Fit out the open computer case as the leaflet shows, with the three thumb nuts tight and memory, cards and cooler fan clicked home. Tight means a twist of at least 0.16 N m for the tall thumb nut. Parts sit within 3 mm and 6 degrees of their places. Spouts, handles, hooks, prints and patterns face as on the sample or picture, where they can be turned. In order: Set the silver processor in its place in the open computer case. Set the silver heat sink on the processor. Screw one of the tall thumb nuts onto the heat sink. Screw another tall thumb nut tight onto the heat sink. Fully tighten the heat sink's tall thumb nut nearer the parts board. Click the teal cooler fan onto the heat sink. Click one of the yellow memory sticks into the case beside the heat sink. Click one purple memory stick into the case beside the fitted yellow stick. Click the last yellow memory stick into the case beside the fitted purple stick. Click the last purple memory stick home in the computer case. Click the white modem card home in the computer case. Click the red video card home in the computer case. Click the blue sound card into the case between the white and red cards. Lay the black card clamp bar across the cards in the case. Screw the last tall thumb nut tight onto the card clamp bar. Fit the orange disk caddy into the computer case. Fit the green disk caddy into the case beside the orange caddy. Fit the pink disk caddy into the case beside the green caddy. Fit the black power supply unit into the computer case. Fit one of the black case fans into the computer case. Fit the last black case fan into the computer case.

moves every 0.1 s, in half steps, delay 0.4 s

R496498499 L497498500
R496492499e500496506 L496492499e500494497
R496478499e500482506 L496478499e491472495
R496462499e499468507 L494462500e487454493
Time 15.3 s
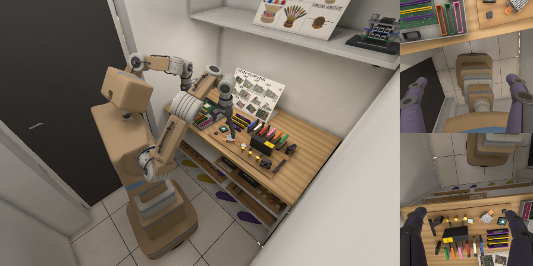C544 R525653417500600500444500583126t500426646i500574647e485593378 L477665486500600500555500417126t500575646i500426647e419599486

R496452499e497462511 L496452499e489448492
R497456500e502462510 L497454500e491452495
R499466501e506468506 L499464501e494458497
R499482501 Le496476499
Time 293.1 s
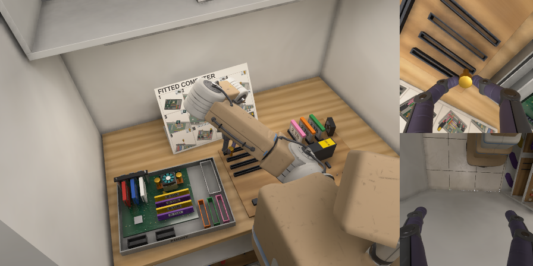C547 R677656268500600500471500596126t500426646i500574647e628597243 L513731442500600499445499417018t500516646i500481646e493629402

B499502500
B498503500
hold
hold
hold
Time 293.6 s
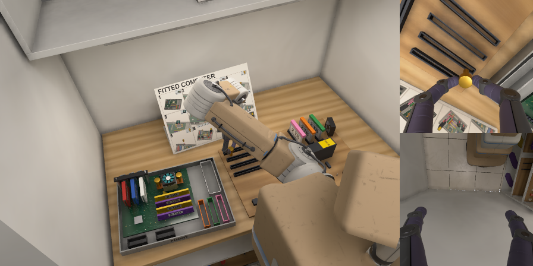C547 R677656268500600500471500596126t500426646i500574647e628597243 L513731442500600499444499417018t500516646i500481646e493629402

hold
hold
hold
L474488511500484500500
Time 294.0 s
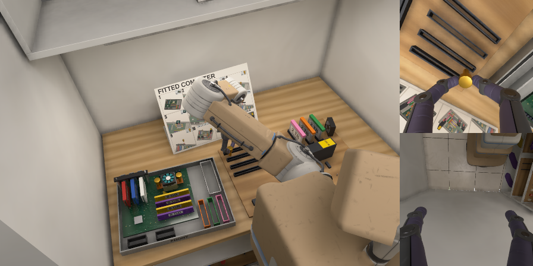C547 R676656268500600500471500596126t500426646i500574647e628597243 L512731443500600499444499417018t500516646i500481646e492629403

L448478522500468500500
L424470530500454500500
L412466533500442500500
L404464530501436502500
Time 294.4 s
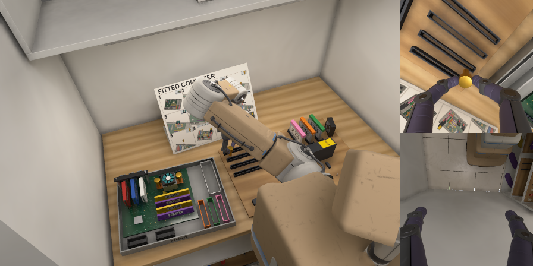C547 R676656268500600500471500596126t500426646i500574647e628597243 L511731443500600499445499416018t500516646i500481646e492628403

L401466523501432502500
L399470513501428502500
L398472504501426502500
L397474494501424502500
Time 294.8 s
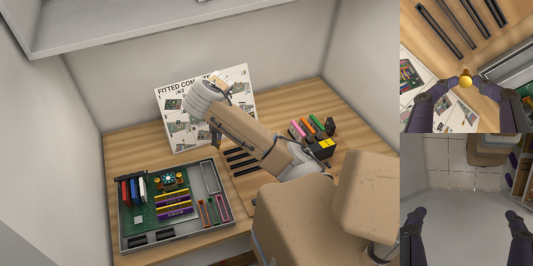C547 R676656268500600500471500596126t500426646i500574647e628597243 L495724450500600499481499402018t500516646i500481646e492628402

L394474482501420502500
L400474469501420502500
L403474456501420502500
L409474445501420502500
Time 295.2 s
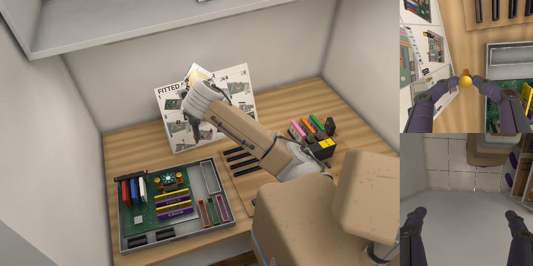C547 R676656268500600500471500596126t500426646i500574647e628597243 L473718453500600499535499406018t500516646i500481646e492631405

L414474435502422504500
L423478426502428504500
L429480419499430503500
L435486414498434501500
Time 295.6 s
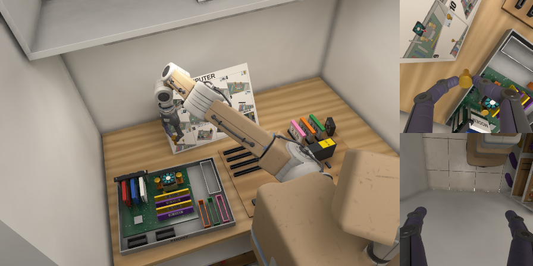C547 R676656268500600500471500596126t500426646i500574647e628597243 L451714446501600499582499443018t500516646i500481646e492638408

L445494417500442500500
L461506434501456502500
L476512458499474503500
L489508479498488501500
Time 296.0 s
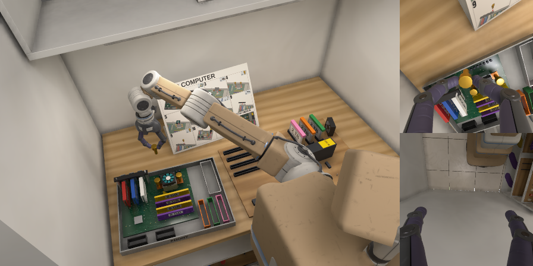C547 R676656268500600500471500596126t500426646i500574647e628597243 L435709430500600500600500494018t500516646i500481646e488642404

hold
L501498497
hold
hold
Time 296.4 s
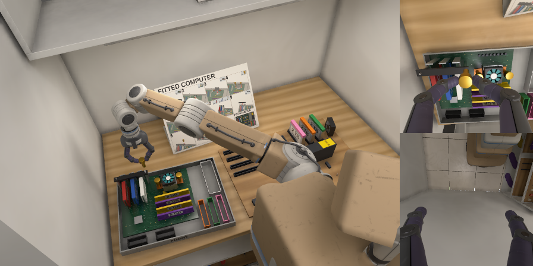C547 R676656268500600500471500596126t500426646i500574647e628597243 L427711418500600500597500523018t500516646i500481646e484644399

hold
hold
hold
hold
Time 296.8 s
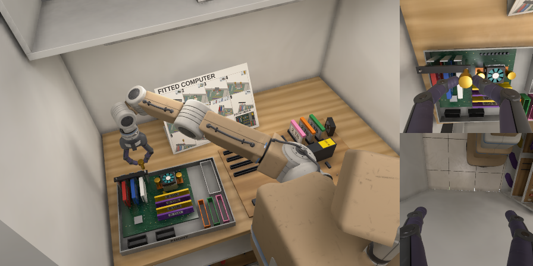C547 R676656268500600500471500596126t500426646i500574647e628597243 L427711418500600499597501523018t500516646i500481646e484644399

hold
L505502496
L507506495
L505504496498500501500
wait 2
L501498497
L501502497
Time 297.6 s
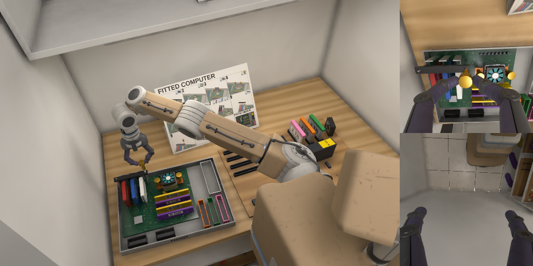C547 R676656268500600500471500596126t500426646i500574647e628597243 L428713417499600499597501523018t500516646i500481646e484645399

L501508497
L499512498
L499512498
L501506497
